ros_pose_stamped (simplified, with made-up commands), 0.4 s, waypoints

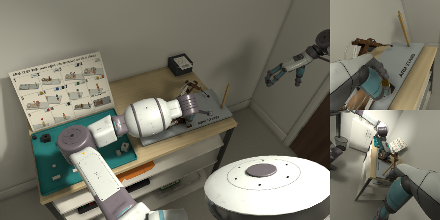R 805 -449 222, 0 1 -100, 9 100 1, 119, tips 21 -14 152, 30 130 154, 6 130 155. L 739 14 62, 0 -1 -100, -98 18 0, 24, tips 22 -35 153, 33 -78 154, 9 -79 154. Base. Camera -36 240 1015, 66 -9 -75, -10 -99 4
right_pose: {position: {x: 0.8045, y: -0.4489, z: 0.2222}, orientation: {x: 0.044, y: 0.999, z: 0.003, w: 0.001}}
right_gripper: {position: 0.1190}
right_thumb: {thumb_x: 0.0213, thumb_y: -0.0136, thumb_z: 0.1519}
right_index: {index_x: 0.0299, index_y: 0.1296, index_z: 0.1536}
right_middle: {middle_x: 0.0058, middle_y: 0.1303, middle_z: 0.1545}
left_pose: {position: {x: 0.7390, y: 0.0136, z: 0.0620}, orientation: {x: 0.640, y: -0.769, z: 0.005, w: 0.006}}
left_gripper: {position: 0.0236}
left_thumb: {thumb_x: 0.0221, thumb_y: -0.0349, thumb_z: 0.1530}
left_index: {index_x: 0.0333, index_y: -0.0784, index_z: 0.1537}
left_middle: {middle_x: 0.0085, middle_y: -0.0794, middle_z: 0.1536}
base: {forward: 0.0000, left: 0.0000, turn_left: 0.000}

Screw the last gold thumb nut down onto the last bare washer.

right_pose: {position: {x: 0.8046, y: -0.4493, z: 0.2222}, orientation: {x: 0.044, y: 0.999, z: 0.003, w: 0.001}}
right_thumb: {thumb_x: 0.0212, thumb_y: -0.0135, thumb_z: 0.1519}
right_index: {index_x: 0.0300, index_y: 0.1295, index_z: 0.1536}
right_middle: {middle_x: 0.0057, middle_y: 0.1302, middle_z: 0.1545}
left_pose: {position: {x: 0.7396, y: 0.0129, z: 0.0616}, orientation: {x: 0.586, y: -0.810, z: -0.002, w: 0.002}}
left_gripper: {position: 0.0026}
left_thumb: {thumb_x: 0.0235, thumb_y: -0.0610, thumb_z: 0.1440}
left_index: {index_x: 0.0323, index_y: -0.0679, index_z: 0.1504}
left_middle: {middle_x: 0.0081, middle_y: -0.0691, middle_z: 0.1492}
base: {forward: 0.0001, left: 0.0000, turn_left: 0.000}
